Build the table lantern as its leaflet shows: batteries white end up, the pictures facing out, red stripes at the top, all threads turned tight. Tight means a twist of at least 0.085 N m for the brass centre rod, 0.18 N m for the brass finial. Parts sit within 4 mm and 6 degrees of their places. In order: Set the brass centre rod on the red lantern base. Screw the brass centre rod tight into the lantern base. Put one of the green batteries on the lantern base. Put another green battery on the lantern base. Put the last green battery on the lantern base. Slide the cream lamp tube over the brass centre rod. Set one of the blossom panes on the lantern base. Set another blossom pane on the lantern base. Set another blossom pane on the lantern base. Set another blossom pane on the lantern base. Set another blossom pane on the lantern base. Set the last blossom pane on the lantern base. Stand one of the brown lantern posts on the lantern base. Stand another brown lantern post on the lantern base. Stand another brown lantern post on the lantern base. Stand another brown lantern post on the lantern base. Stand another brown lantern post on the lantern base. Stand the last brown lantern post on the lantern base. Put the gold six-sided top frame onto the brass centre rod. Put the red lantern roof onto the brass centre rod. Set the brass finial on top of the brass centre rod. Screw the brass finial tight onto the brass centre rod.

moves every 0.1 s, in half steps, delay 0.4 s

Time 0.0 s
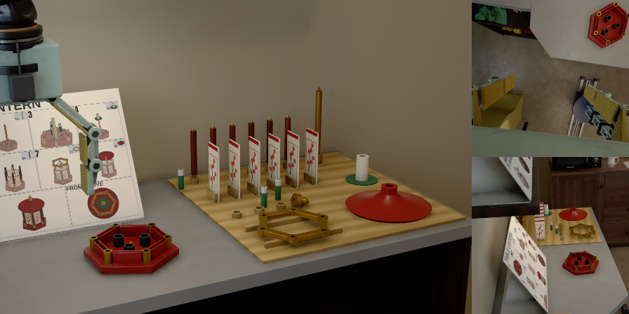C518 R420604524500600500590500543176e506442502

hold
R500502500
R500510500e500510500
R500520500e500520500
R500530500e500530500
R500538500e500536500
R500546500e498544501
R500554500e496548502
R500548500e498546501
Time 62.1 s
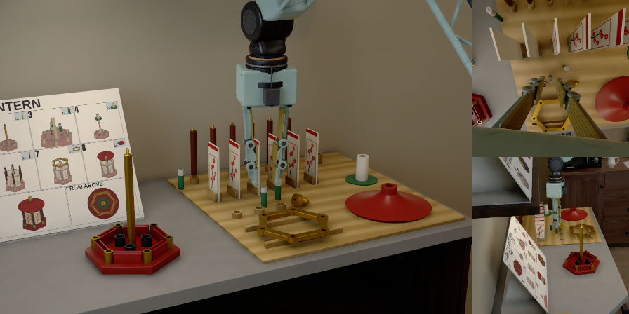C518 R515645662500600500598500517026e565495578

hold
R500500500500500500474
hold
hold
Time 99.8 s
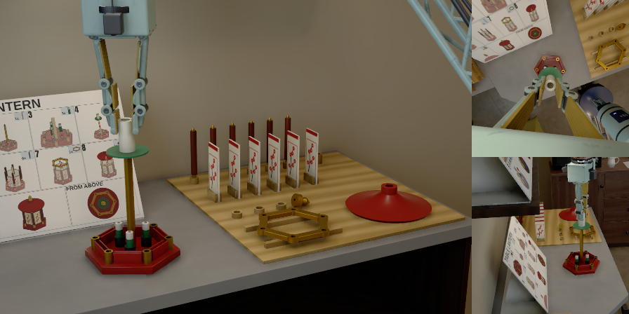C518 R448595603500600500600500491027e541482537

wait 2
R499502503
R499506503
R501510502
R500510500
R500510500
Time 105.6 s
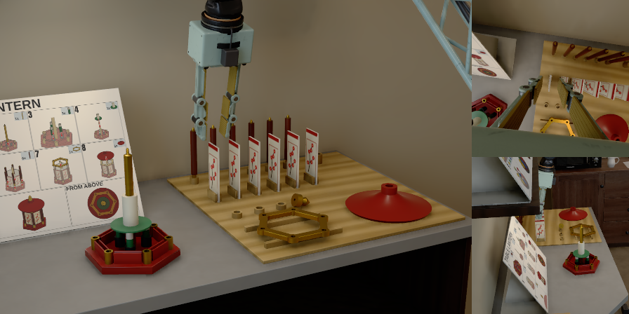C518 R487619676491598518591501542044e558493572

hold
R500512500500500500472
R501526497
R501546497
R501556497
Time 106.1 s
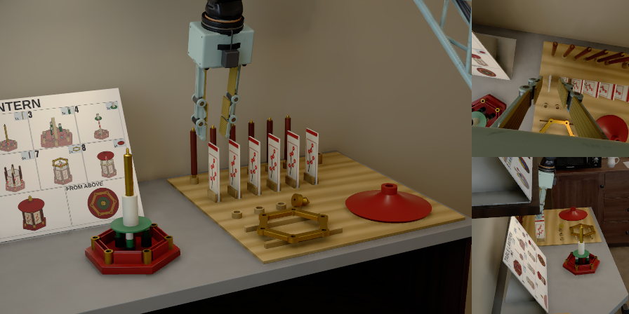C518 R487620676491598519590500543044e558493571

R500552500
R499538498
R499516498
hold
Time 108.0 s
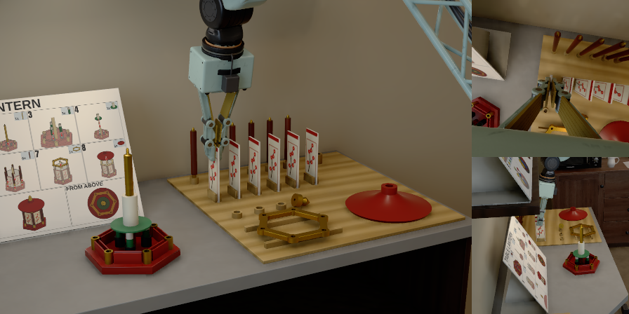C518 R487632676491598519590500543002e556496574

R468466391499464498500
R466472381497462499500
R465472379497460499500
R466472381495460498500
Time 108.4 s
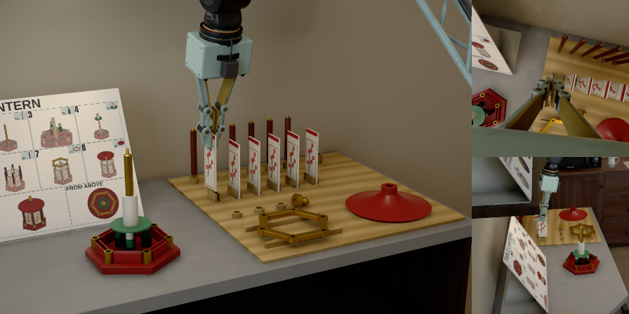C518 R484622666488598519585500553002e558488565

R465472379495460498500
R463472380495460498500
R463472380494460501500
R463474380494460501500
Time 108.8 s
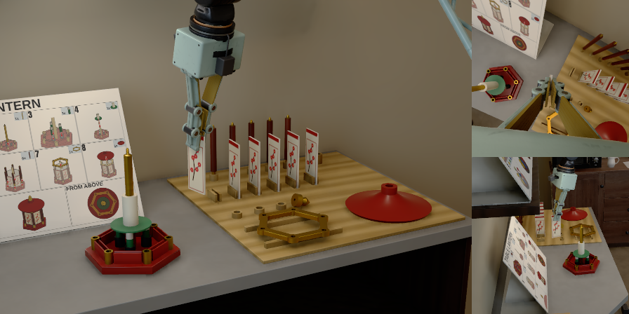C518 R477616641484597517567498574002e560478550

R461480381496460500500
R454488380495458498500
R450496384495458498500
R437518399496462500500
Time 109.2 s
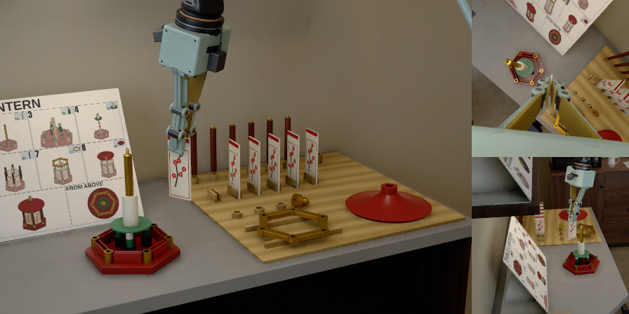C518 R469610616481597511543498590002e562471536

R429542416496466500500
R434562449496472500500
R447568481495480503500
R469552504495490504500
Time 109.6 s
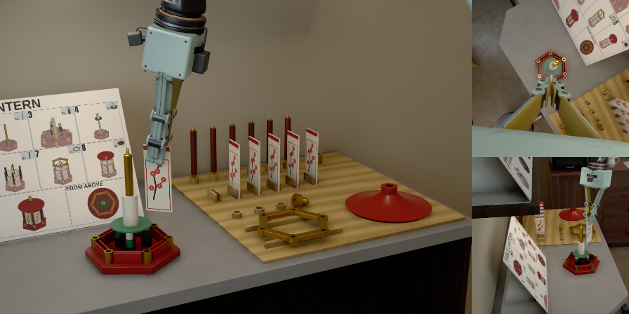C518 R459609593480598506516498599002e559469527

R487534515
R499514512
R501506506501500502500
hold
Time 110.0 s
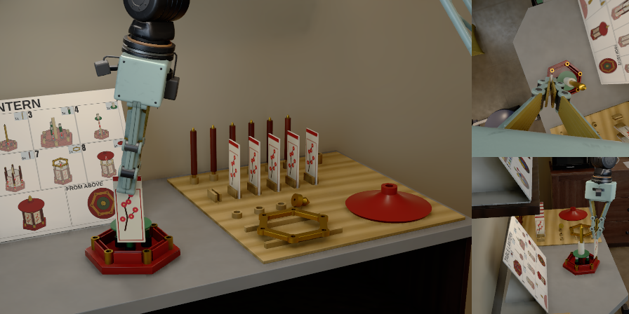C518 R448622586480598500501500600002e548475530

R498500501
hold
hold
hold
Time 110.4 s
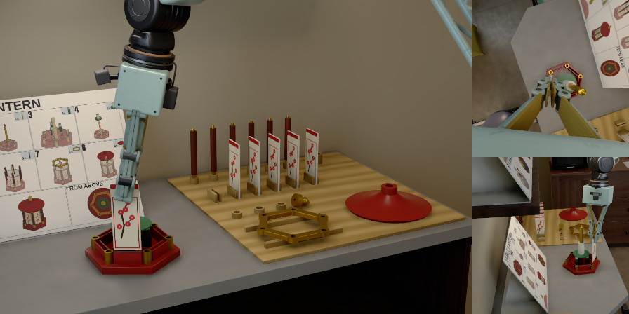C518 R448623588479598500501500600002e547476532

hold
R502502499
R502504499
R500508500
R500510500
R500512500
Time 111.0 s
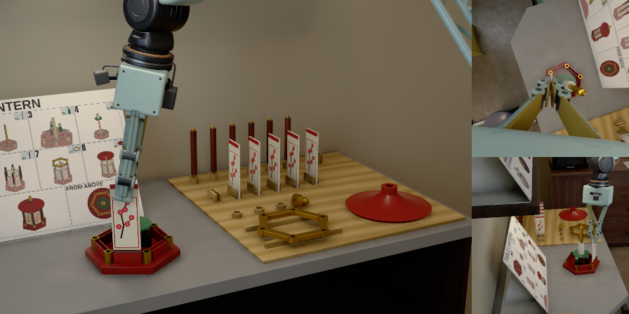C518 R448624588479598500501500600002e547476532

R500512500
R500512500
R500512500
R500512500
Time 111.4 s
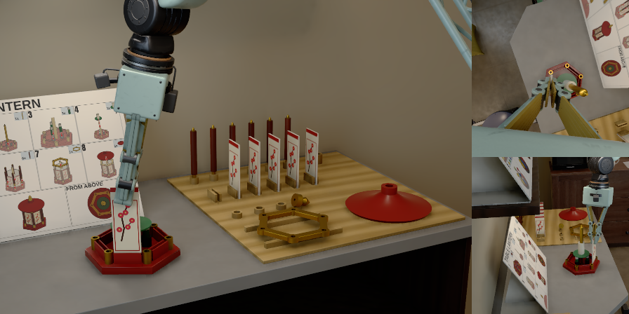C518 R448625588479598500501500600002e546477532

R500512500
R500510500
R500510500
R500508500
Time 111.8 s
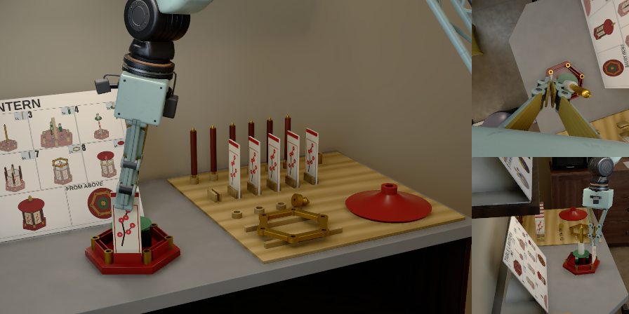C518 R448628588479598500501500600002e546478533

R500506500
R500500500
hold
hold
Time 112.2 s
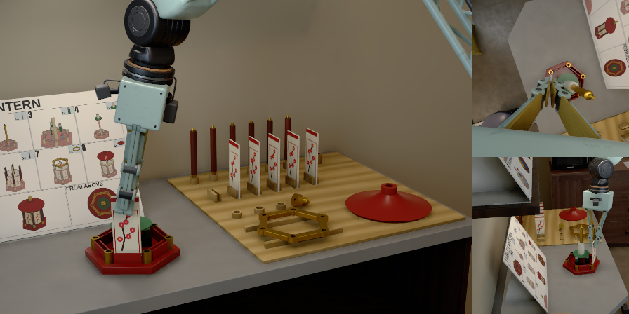C518 R448630588479598500501500600002e545479533

hold
hold
hold
R500500500500500500520
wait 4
R500492500
R500482500
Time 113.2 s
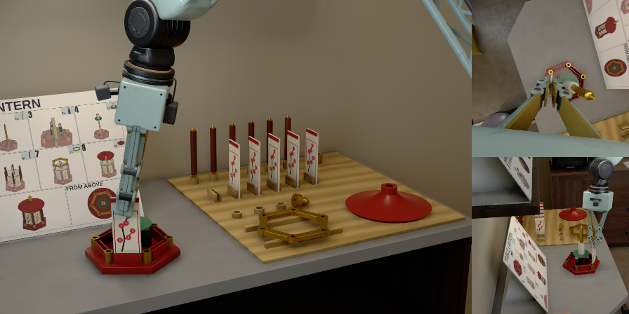C518 R448630588479598500501500600020e544479533

R500464500
R502450499
R525440506500506500500
R556438515499516498500
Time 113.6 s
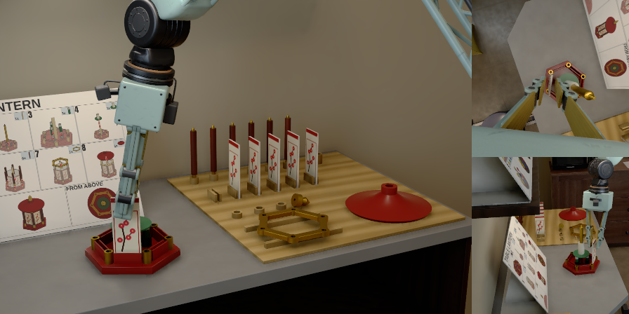C518 R448629588479598500501500600026e545478533

R585452539499528498500
R599476564499538498500
R598502586498544496500
R589514599498546496500
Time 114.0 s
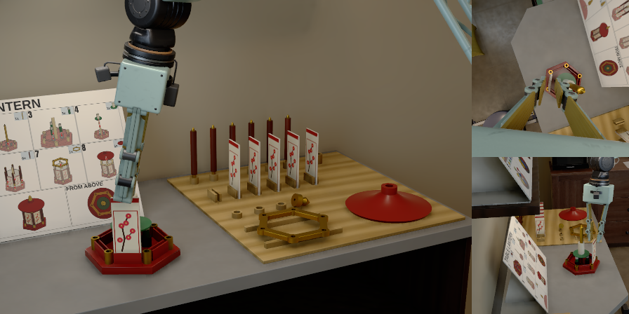C518 R451619589479598501504499600026e553472529

R580524608500546496500
R579528611500546496500
R575528611500546496500
R574530613500546496500
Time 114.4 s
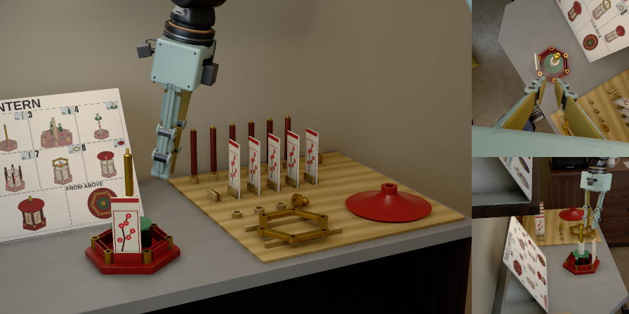C518 R468614600480598505527500596026e562469531

R574530613502546495500
R574532613502546495500
R573530612502546495500
R572530614502546495500
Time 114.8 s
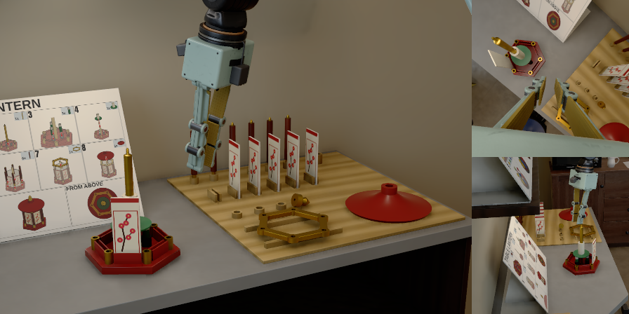C518 R486619625484598509560502580026e566473545

R554528605503538496500
R530526596504526498500
R506520573504514498500
R495514549
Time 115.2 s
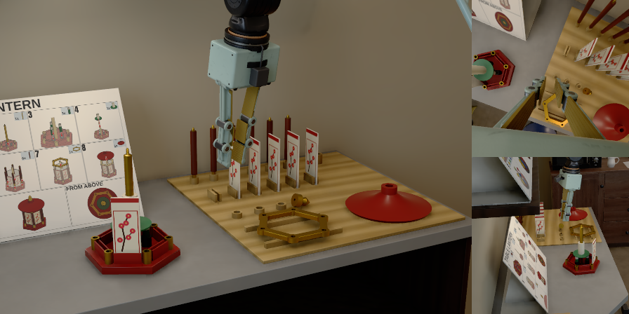C518 R501625648490599512582502557026e568480559

R490506525
hold
hold
hold
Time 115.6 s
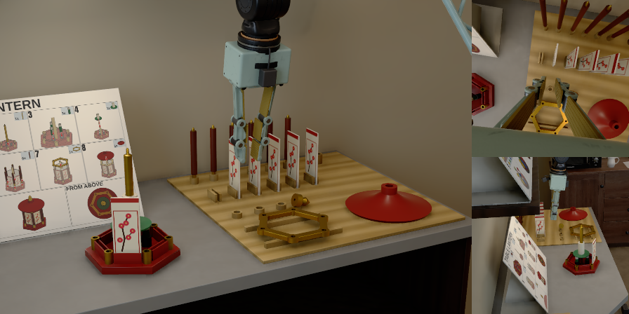C518 R506630666492599512590502543026e567487570

hold
R493502512502500499490
R486506527
R476510547
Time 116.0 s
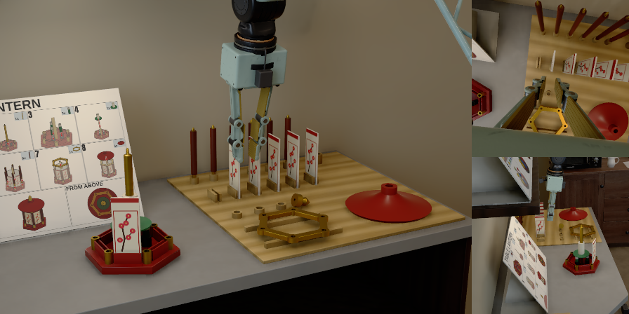C518 R505630668493599514590501543026e566488570

R473512559
R475512554
R482510537
R492502520
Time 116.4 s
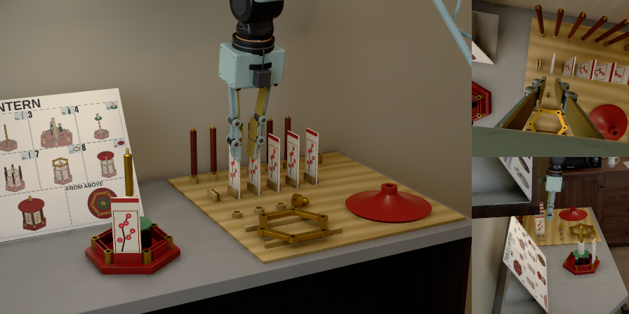C518 R503631671494599514590500543021e564491573

hold
hold
hold
R500500500500500500484
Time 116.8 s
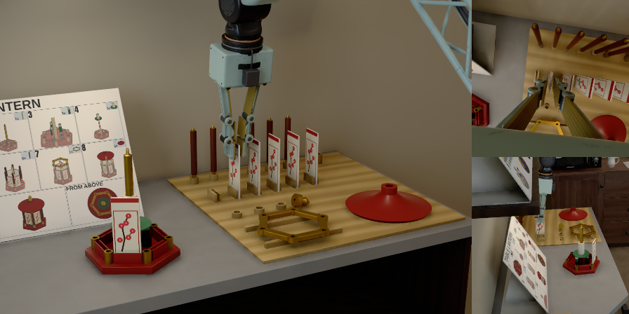C518 R499632680494599513590500543016e561498579

hold
hold
hold
hold
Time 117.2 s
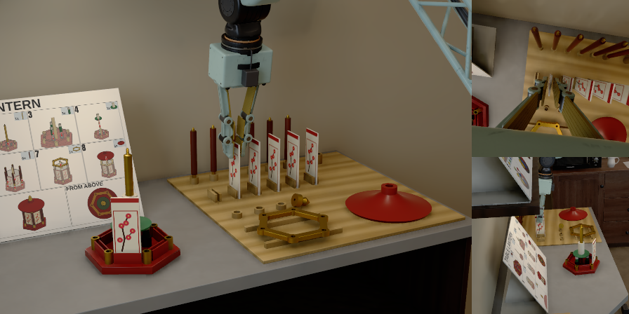C518 R499633681493599514590500543016e561498579

hold
hold
hold
R499478498
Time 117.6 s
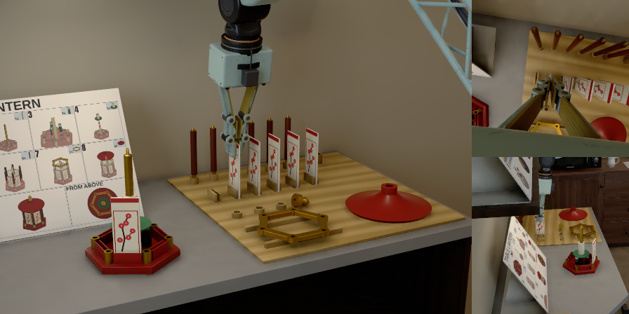C518 R499633681494599514590500543003e561498579

R496458495
R479446475
R455456453
R430462427500498500500
R414466412
R406472405
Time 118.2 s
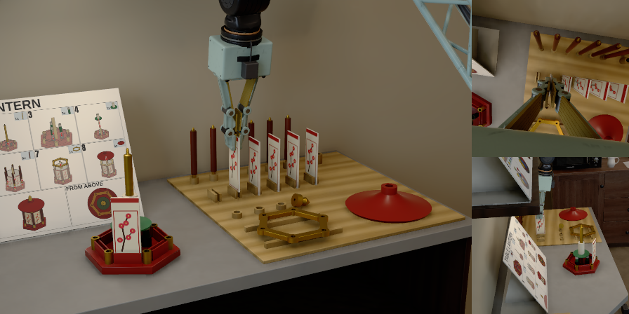C518 R497626679493599514590500543002e561495576

R405472403497498499500
R406474405498496501500
R406474405498496501500
R406472405496496502500
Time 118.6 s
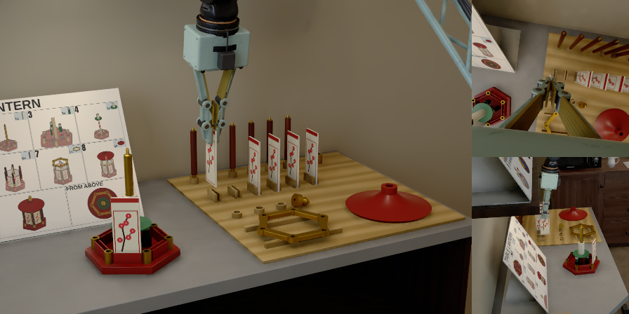C518 R481619662493599515590499543002e555490565

R406472405
R406476405496496502500
R407478402
R410484399498496501500
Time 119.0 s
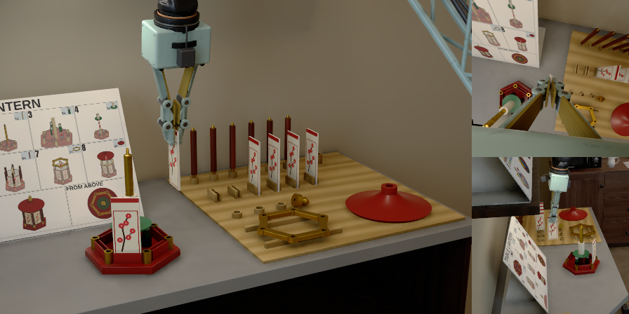C518 R461613642493599515589499545002e547487553

R417494395
R429514392
R446536391499498503500
R473558406499496503500
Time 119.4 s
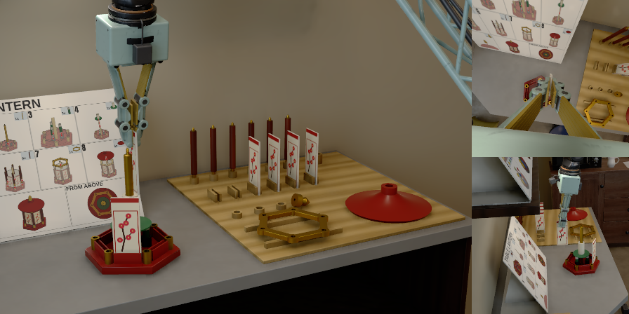C518 R442608622493599515588499547002e538487543

R500568429
R516556464
R520536491
R515516504496500500500
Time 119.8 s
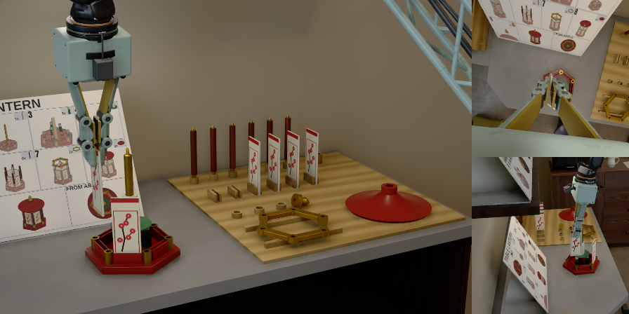C518 R431615600493599516587498549002e532487532

hold
hold
hold
hold
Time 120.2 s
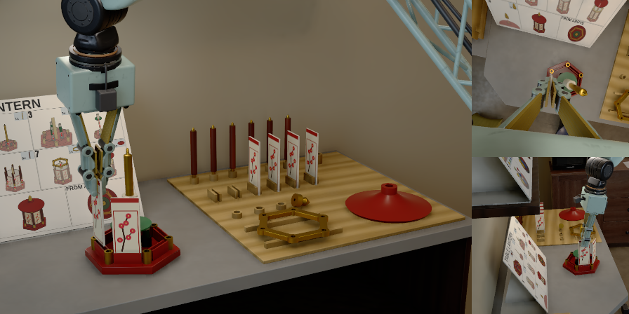C518 R434623595492599514587500549002e532486531

hold
hold
hold
R502500499
R502504499
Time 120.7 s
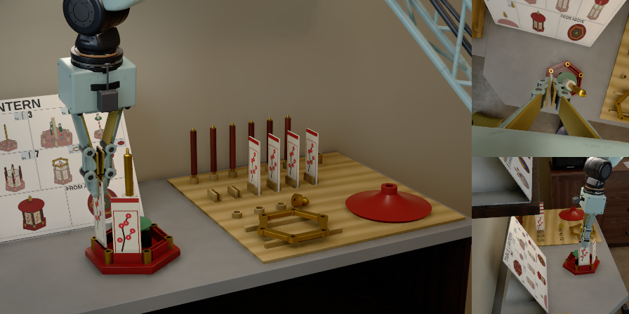C518 R434623596492599514587500549002e532486532

R500508500
R500512500
R500512500
R500512500
R500512500
R500512500
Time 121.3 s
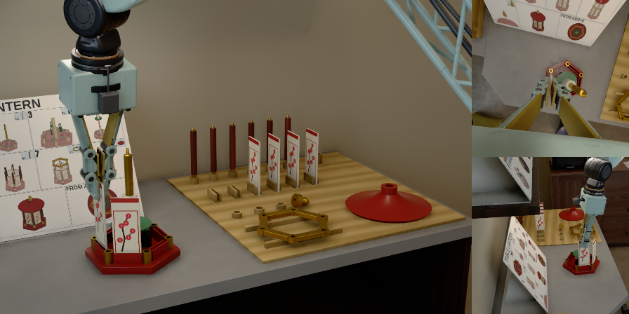C518 R434625596492599514587500549002e531487532

R500510500
R500512500
R501512502
R501510502
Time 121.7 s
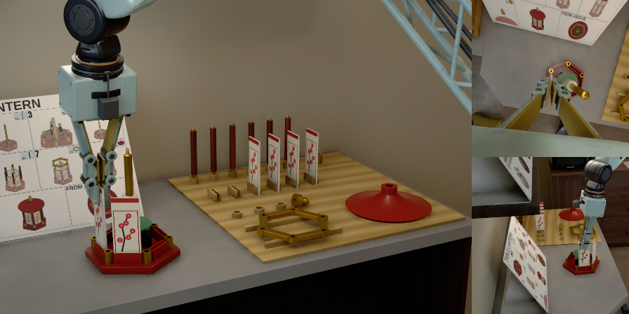C518 R434627596492599514587500549002e531487532

R500508500
hold
R500502500
hold
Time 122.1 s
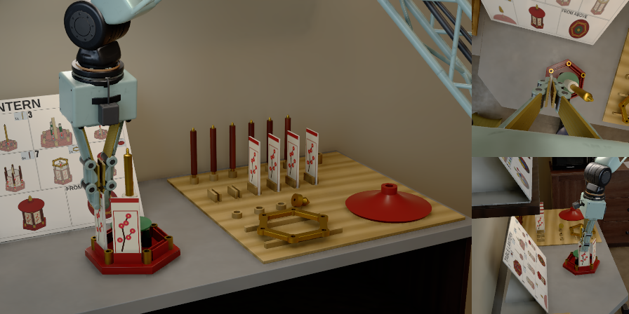C518 R434630596492599514587500549002e530488533

R500502500
hold
R500502500500500500520
hold
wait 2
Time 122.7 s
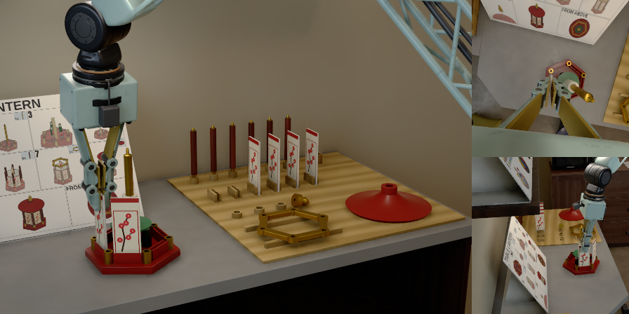C518 R434630596492599514587500549002e530488533

hold
hold
R500494500
R500486500
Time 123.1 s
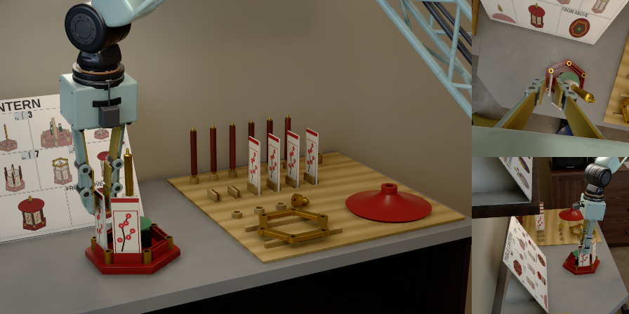C518 R434630596492599514587500549026e530488533

R500470500
R500454500
R497436508
R491420524
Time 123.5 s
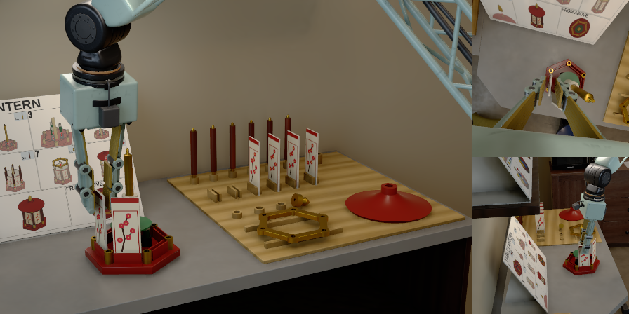C518 R434630596492599514587500549026e530488533

R502422550
R529438575
R562468588500502500500
R588494587500504500500
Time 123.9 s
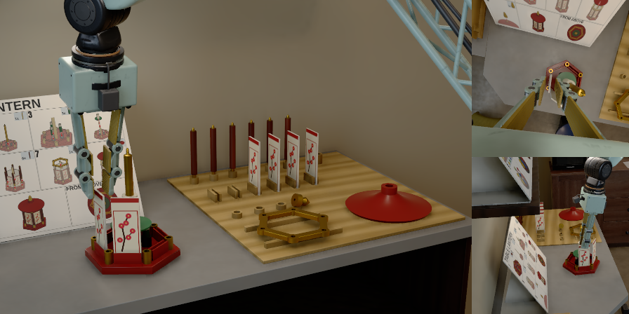C518 R434619597492599514587500549026e534485532

R601514578
R609526575
R609528572502504499500
R609528570
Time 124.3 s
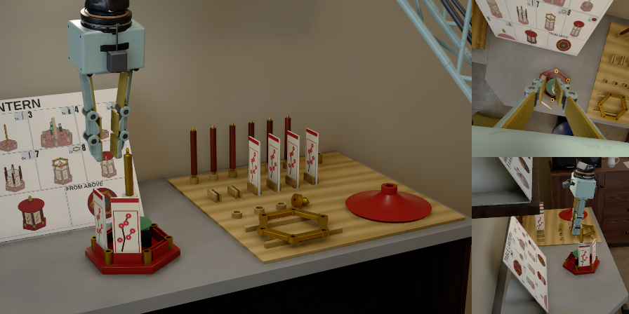C518 R442608612492599513588500548026e541483538

R606528569
R607528571501502497500
R609528570501504497500
R609528570
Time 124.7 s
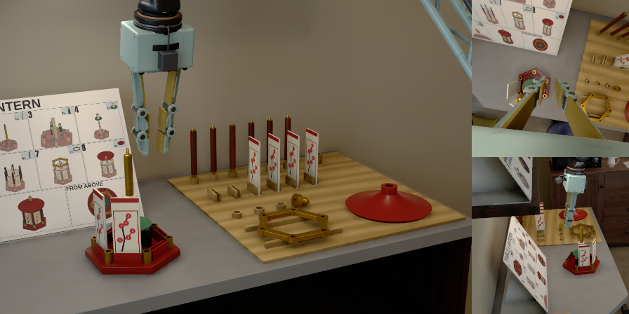C518 R464613627492599514588501547026e552480545

R606528569501504497500
R608528568
R608530568
R609530570504504498500
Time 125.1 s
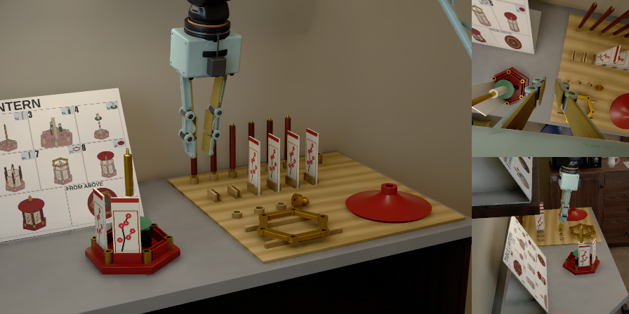C518 R486619642492599513589501545026e562479553

R588528573
R555524574
R520518566
R498512547
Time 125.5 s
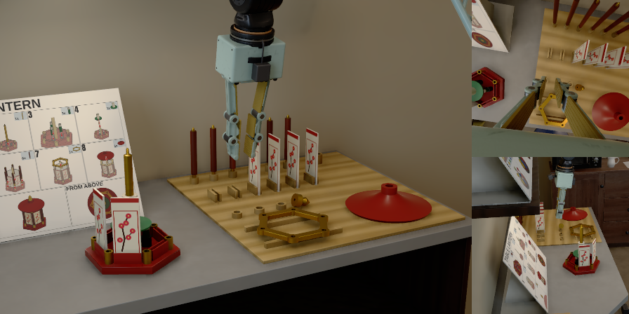C518 R505624655492599513590501544026e569480560

R489506528
hold
hold
hold
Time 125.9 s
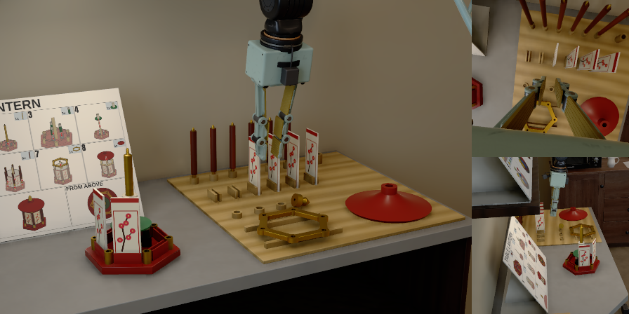C518 R518630671492599513590502543026e573486572

hold
hold
R493502512500500500490
R487504528
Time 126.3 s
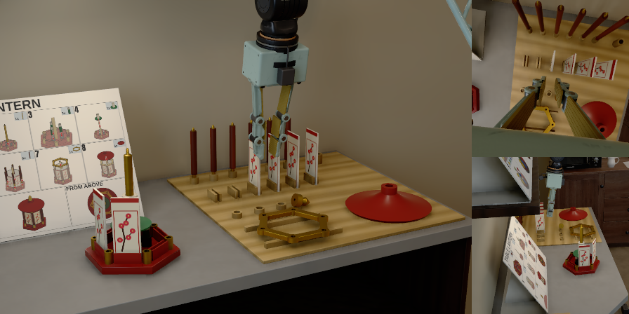C518 R517630673493599514590500543026e572487572

R478510548
R473510559
R474512552
R480508538
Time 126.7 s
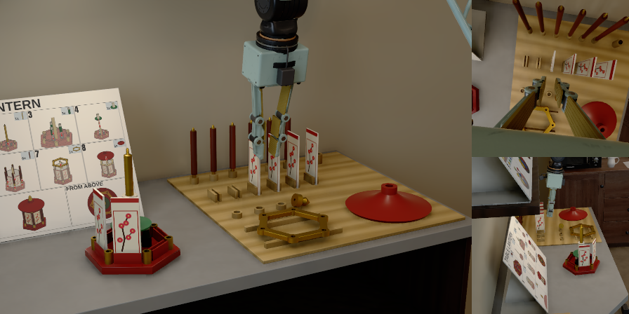C518 R516630675493599515590500543025e571489574

R490502520
hold
R500502500
hold
